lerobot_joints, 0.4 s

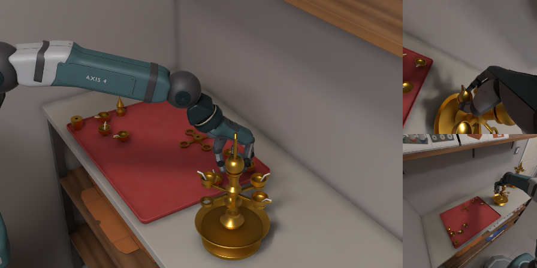R joints 30 22 84 38 -2, 608 -303 157, -1 -1 -100, 87 -48 0, 18, tips 16 24 124, 16 69 125, 6 45 63. Torso joints 491. Base. Camera -29 -1129 930, 46 70 -55, 83 -55 0
{"j1.pos": 30.3, "j2.pos": 22.0, "j3.pos": 83.6, "j4.pos": 37.6, "j5.pos": -1.6, "grip.pos": 19, "thumb_x.pos": 15.8, "thumb_y.pos": 24.2, "thumb_z.pos": 124.3, "index_x.pos": 15.6, "index_y.pos": 69.2, "index_z.pos": 125.3, "middle_x.pos": 6.0, "middle_y.pos": 45.3, "middle_z.pos": 62.9, "t1.pos": 490.9, "forward.pos": 0.0, "left.pos": 0.0, "turn_left.pos": 0.0}

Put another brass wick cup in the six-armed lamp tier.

{"j1.pos": 30.9, "j2.pos": 25.5, "j3.pos": 78.6, "j4.pos": 38.7, "j5.pos": -1.6, "grip.pos": 3, "thumb_x.pos": 16.8, "thumb_y.pos": 33.0, "thumb_z.pos": 122.4, "index_x.pos": 16.6, "index_y.pos": 60.5, "index_z.pos": 123.4, "middle_x.pos": 6.0, "middle_y.pos": 45.4, "middle_z.pos": 62.9, "t1.pos": 490.9, "forward.pos": 0.1, "left.pos": 0.0, "turn_left.pos": 0.0}
